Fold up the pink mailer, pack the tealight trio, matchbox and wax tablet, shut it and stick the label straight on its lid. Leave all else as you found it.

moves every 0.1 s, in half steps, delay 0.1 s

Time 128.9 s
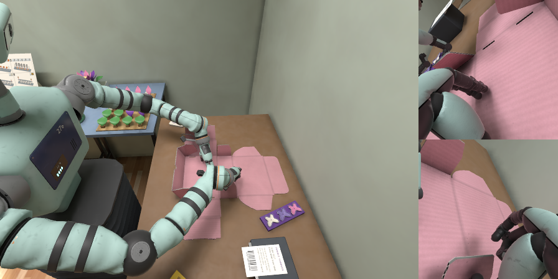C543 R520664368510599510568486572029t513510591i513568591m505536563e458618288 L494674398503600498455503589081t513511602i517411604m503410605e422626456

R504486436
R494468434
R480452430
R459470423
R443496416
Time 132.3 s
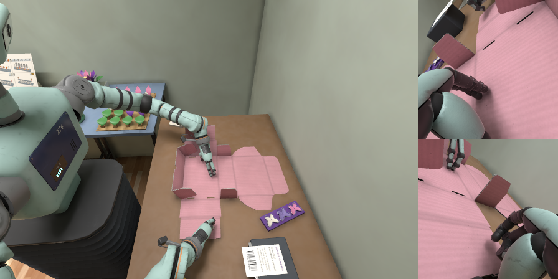C543 R493674325509593535568469567031t511509591i513568591m505536563e430623240 L494674398503600498455503589081t513512602i517411604m504411605e422626456

hold
R503498512502502501500
R504500515
hold
hold
R504490515508502501500t509503498
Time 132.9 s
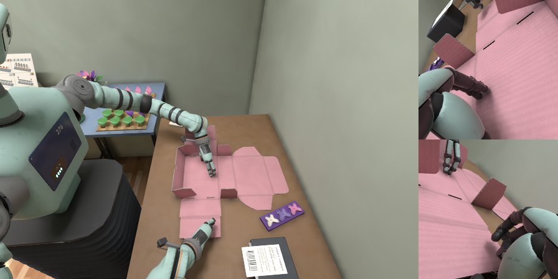C543 R493673325509593536568468566029t512510591i513568591m505536563e430623239 L494674398503600498455504589081t513512602i517411604m504411605e422626456

R504480517513502501500 Lm501494501
R505474519513502501500
R503472523511502500500t509502498
R503474529508502501500 Lm501494501
R505478533
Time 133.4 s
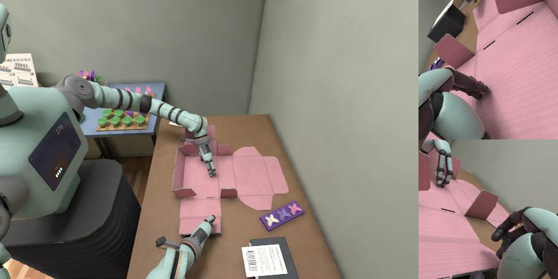C543 R493666326509590544568463563027t514513590i513568591m505536563e430620237 L494674398503600497455504589081t512512602i517411604m503411605e422626456

R504482537t507499499
R504488537t506497499
R504498526t504495500 Lt502494501
Rt504494500
Rt503493501
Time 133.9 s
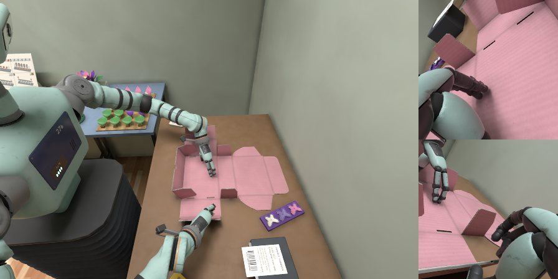C543 R493661332508589545568462562025t518515589i513568591m505536563e432622240 L494674398503600497455504589081t513511602i517411604m504410606e422626456

Rt502493501
R501510507t502492500
Rt501492500 Lm500495500
R501516494487500499500t500493500
R502528470466500498500t500494500
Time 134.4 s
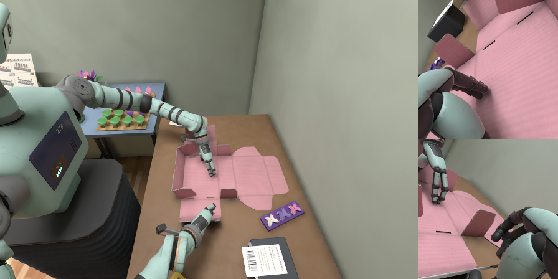C543 R493661332508590543568463563030t516510591i513568591m505536563e432621239 L494674398503600497455504589081t513511602i517411604m504410606e422626456

R504546460463502499500t500496499
R505566467478502499500t498501499 Lm500495500
R504562480491500500500t497503499
R504530491t498504499 Lm500496500
Lt501494501
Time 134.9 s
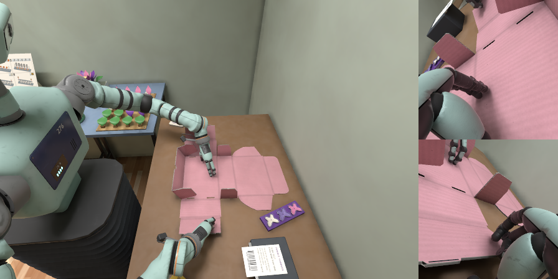C543 R493674323509597524568477569031t514508591i513568591m505536563e431623240 L494674398503600498455503589081t513511602i517411604m504409605e422626456

R504502500
hold
Lm500497500
hold
Ri500501500
Lt500494501m499497501
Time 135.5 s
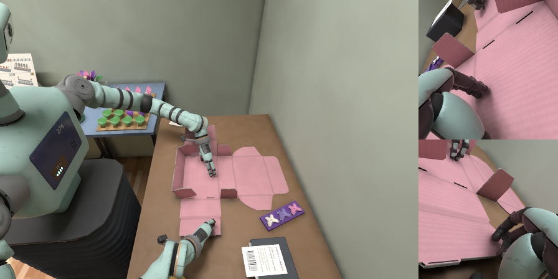C543 R493674323509597524568477569029t513510591i513568591m505536563e431623240 L494674398502600498455503589081t513511602i517411604m504409604e422625456

hold
hold
Lm499498502
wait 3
Lt501493502
R504502506503500499500
R504502517507502499500
R503500528513502501500 Lm500498501
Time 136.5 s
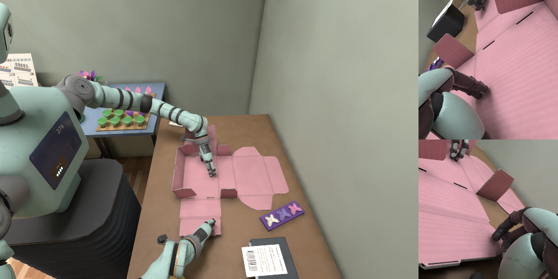C543 R493675324510596525568475569030t513510591i513569591m505536563e430624241 L494674398503600497456504589081t513512602i517411604m503410605e422626456

R505494535519500502500
R504474537520498500500
R503444538513498501500i500499500
R502424545506496501500
R500418555503492497500
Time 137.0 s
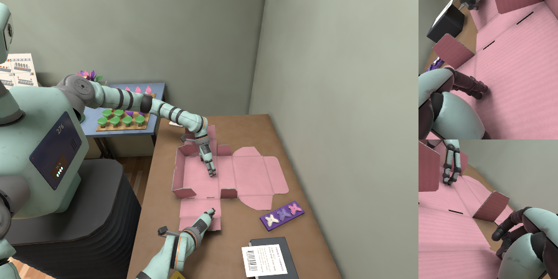C543 R493666334509592538568467565029t513510591i513569591m505536563e433625243 L494674398503600498455503589081t513512602i517411604m503411605e422626456

R501428559502490496500 Lt500493501
R500450555499490497500
R502464551496490498500t501500500
R503470549494490498500
R502476560493488497500t504501500
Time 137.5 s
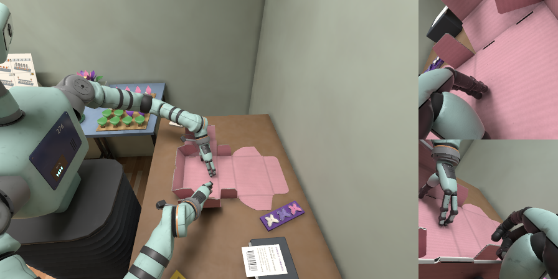C543 R492650349508592538560465572031t510509591i513568591m505537563e443621251 L494674398503600498455503589081t513511602i517411604m503410605e422626456

R500484581490486498500t504502500m501499499
R500498596486484496500m501499498 Lm500498502
R500514600486482498500t507504499
R500520581490486498500t506504499 Lt501494501
R501510538496494498500
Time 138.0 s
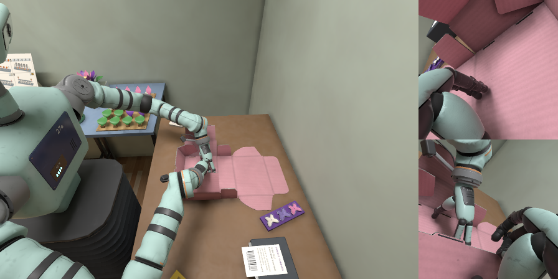C543 R490648371506596527547473584029t514510591i513568591m506537562e455618272 L494674398503600497455504589081t513511602i517411604m504410605e422626456

hold
R505502498m499500500
Rt500499500 Lm499499501
Rt499499500
R504502500
Rt499499500 Lt500494501
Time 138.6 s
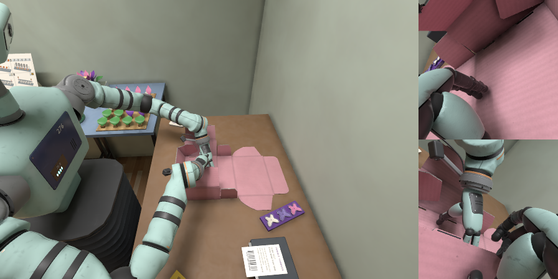C543 R490648374506596527545474585029t514511590i513568591m505536562e455618273 L494674398503600498455503589081t513511602i517411604m504410605e422626456

Rt499499500
Rt498498500
hold
Lm499500501
Rt499499500
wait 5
Rt500501500
hold
R504500495
R508494466506506502500t501501500 Lt500493501m499501501
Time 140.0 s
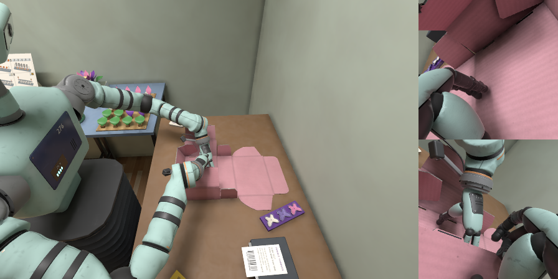C543 R490648374506596527545474585030t512510591i513568591m505536562e455618272 L494674398503600498456503590081t513511602i517411604m503410605e422626456

R510488432512514503500
R511492409514518504500
R511502398515520506500 Lm499501502
R510508402515518506500t500499500m501500501
R510506413513516506500
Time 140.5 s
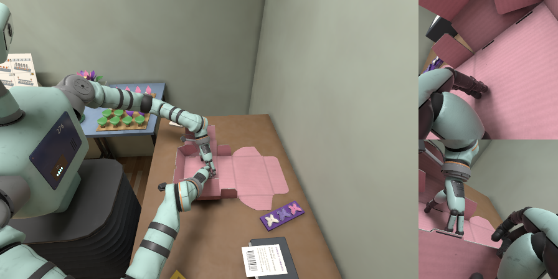C543 R492647353508593536558466574029t513511591i513568591m505537562e444620251 L494674398503600498456503590081t513511602i517411604m503410604e422626456

R508482436508512506500
R510454463500506504500 Lm500501503
R517458492484490497500 Lt500492502
R525478517469472491500
R529488528462462488500
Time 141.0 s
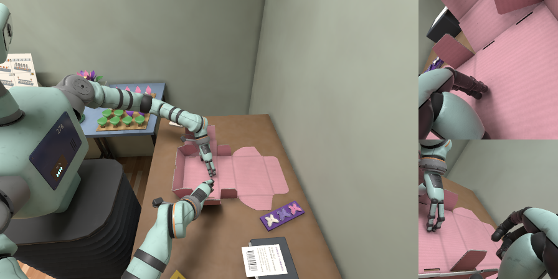C543 R494640342509594533558468575030t513510591i513568591m506536563e446609246 L494674398503600497456504589081t512511602i517411604m503410605e422626456

R531488529459460489500 Lt501492502m500501502
R529488528459460489500
R527490527462464488500 Lt500491502
R519492517477478492500 Lm500501501
R508496506492492499500
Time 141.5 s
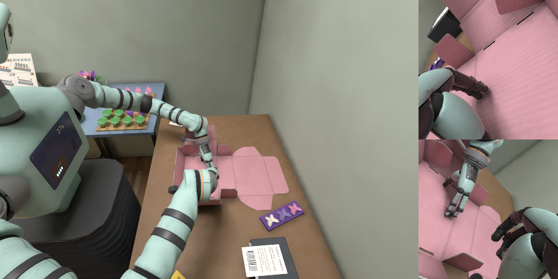C543 R501637348514599502525495597030t513510591i513568591m506536563e459597260 L494674398503600497455504589081t513512602i517411604m504410606e422626456

R504500500
hold
hold
hold
Re499510502
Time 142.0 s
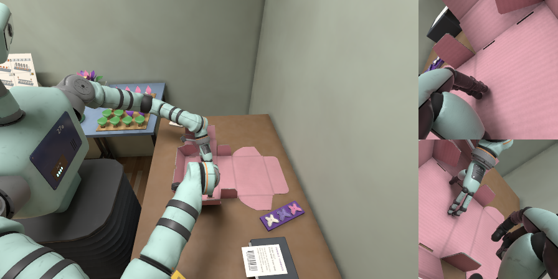C543 R501637348514599500524496597030t513510591i513568591m506536563e459597261 L494674398503600498455503589081t513512602i517411604m504410605e422626456

R504502502500500500500e494540508 Lt500492502m499500502
Re487570516
R504500500e483580525 Lt500492501
Re479580534
Re476578544
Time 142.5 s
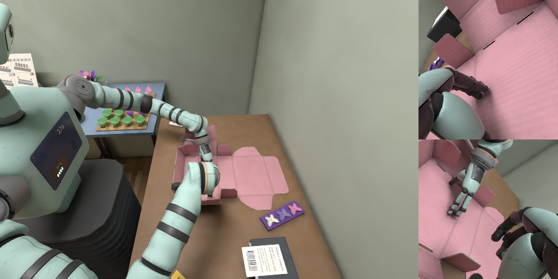C543 R501636348514599501523496597030t513510591i513568591m506536563e455614266 L494674398503600498455503589081t513511602i517411604m504410605e422626456

Re475574552
Re478562551
hold
R504502500 Lm500501502
hold
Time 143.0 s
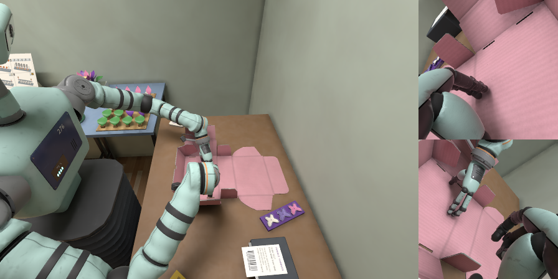C543 R501637348514599500524496597030t513510591i513568591m506536563e451626275 L494674398503600498456503589081t513511602i517411604m504410605e422626456

Lm500502502
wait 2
Lm499502502
Rt500499503i500503504m499500503
Rt501494509i501509511m499501517 Lt500492502
Rt500487512i502516513m498519535
Rt500484510i503514509m498546538
Rt500487504i504510502m499546525
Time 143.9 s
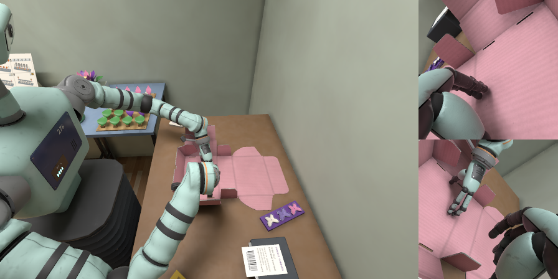C543 R501637348514599500523496597058t514498603i514585605m503552597e451626275 L494674398503600497455504589081t513512602i517411604m503410605e422626456

Rt500492500m500533508
Rt499496499m500517500
hold
hold
Lm499502501
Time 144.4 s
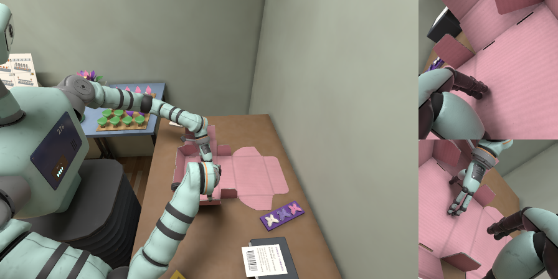C543 R501637348514599500523496597080t513490603i517585605m503589605e451626275 L494674398503600497456504589081t513512602i517411604m503410605e422626456

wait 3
Lm500501502
hold
hold
Lt501492501
hold
hold
R525510517491494500500t500509501i501498500m500496500e513490530
R545520532482488501500t500514501i501493500m500491500e527474558
